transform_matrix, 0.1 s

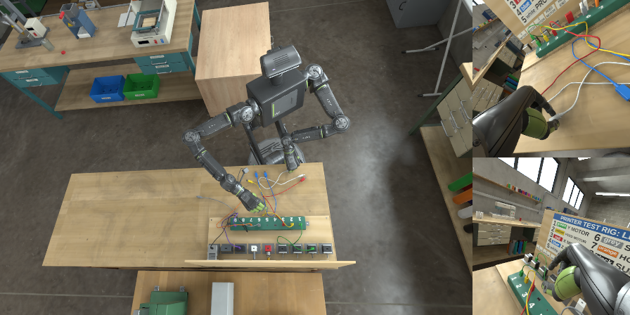R 497 -381 225, 41 45 -79, 89 0 47, 13, tips 15 27 124, 15 67 125, 6 43 74, -10 40 66, -21 39 60. L 335 -116 24, 0 -2 -100, -98 22 -1, 0, tips 15 -36 124, 16 -56 125, 7 -45 63, -10 -43 55, -22 -42 50. Base. Camera 820 -507 1492, -45 9 -89, 48 87 -15
right matrix: -0.212 0.885 0.414 0.497 0.891 0.001 0.454 -0.381 0.401 0.466 -0.789 0.225; gripper: 0.013; thumb: 0.015 0.027 0.124; index: 0.015 0.067 0.125; middle: 0.006 0.043 0.074; ring: -0.010 0.040 0.066; little: -0.021 0.039 0.060
left matrix: -0.216 -0.976 0.003 0.335 -0.976 0.216 -0.018 -0.116 0.017 -0.007 -1.000 0.024; gripper: 0.000; thumb: 0.015 -0.036 0.124; index: 0.016 -0.056 0.125; middle: 0.007 -0.045 0.063; ring: -0.010 -0.043 0.055; little: -0.022 -0.042 0.050
base: 0.000 0.000 0.000

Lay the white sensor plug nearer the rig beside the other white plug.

right matrix: -0.212 0.885 0.414 0.497 0.891 0.001 0.454 -0.381 0.401 0.465 -0.789 0.225; thumb: 0.014 0.026 0.124; ring: -0.010 0.040 0.065
left matrix: -0.214 -0.977 0.004 0.336 -0.977 0.214 -0.016 -0.116 0.015 -0.007 -1.000 0.016; thumb: 0.017 -0.049 0.120; index: 0.018 -0.044 0.120; middle: 0.007 -0.045 0.062; ring: -0.010 -0.044 0.055
